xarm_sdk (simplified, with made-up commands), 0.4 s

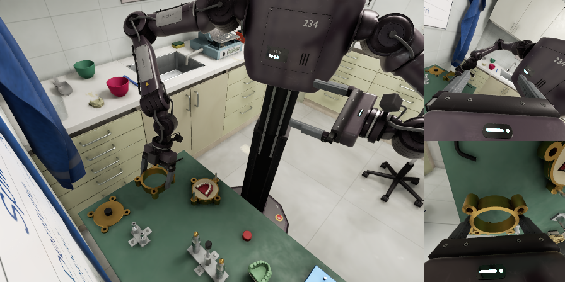R 419 -327 954, 41 -6 -91, 14 99 0, 99. L 343 76 1339, -29 -95 -7, -87 23 44, 110. Camera 860 34 1631, -70 -25 -67, -37 93 4
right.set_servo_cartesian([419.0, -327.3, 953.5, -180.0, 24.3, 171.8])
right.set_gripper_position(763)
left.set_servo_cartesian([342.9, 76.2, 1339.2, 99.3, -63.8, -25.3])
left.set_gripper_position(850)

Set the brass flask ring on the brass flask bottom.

right.set_servo_cartesian([394.1, -261.5, 988.4, -180.0, 23.3, 187.6])
right.set_gripper_position(686)
left.set_servo_cartesian([342.8, 77.4, 1338.9, 99.3, -63.9, -25.2])
